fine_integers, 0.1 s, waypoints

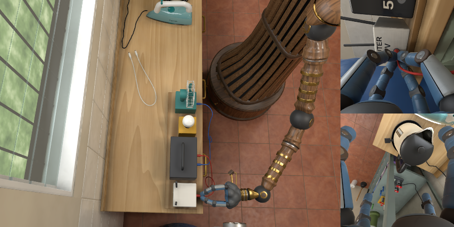R 333 -509 346, 5 0 -100, 75 -66 4, 195, tips 0 -110 179, 109 0 179, 0 109 179, -109 0 179. L 773 683 43, 93 -36 -9, -33 -69 -64, 2, tips 0 12 178, 10 0 177, 0 -10 178, -11 0 178. Base. Camera 961 670 1560, -13 -28 -95, -92 39 1
33262,-50855,34572,28437,12843,788,19540,0,-10957,17894,10938,2,17899,0,10937,17900,-10938,2,17899,77323,68321,4302,-18623,11071,-19604,205,0,1156,17824,1028,2,17733,20,-1010,17784,-1118,-46,17837,0,0,0

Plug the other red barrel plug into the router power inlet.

33288,-50857,34562,28444,12851,799,19540,0,-10955,17894,10935,2,17900,1,10935,17900,-10935,2,17900,77975,67960,4234,-18646,11011,-19502,0,0,756,17624,528,2,17433,20,-412,17386,-418,-46,17437,2,0,0
